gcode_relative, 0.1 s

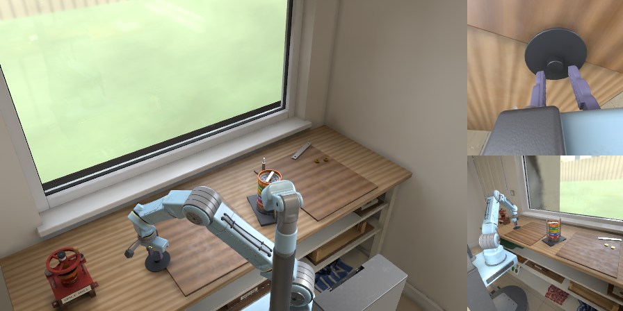R 545 295 55, -1 -6 -100, -87 -49 3, 34. Base. Camera -527 651 1241, 68 -47 -56, -58 -82 -1

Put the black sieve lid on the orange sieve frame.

G91 G1 X0.0 Y-0.6 Z-3.1 A-1.7 B0.0 C0.0 S33.7
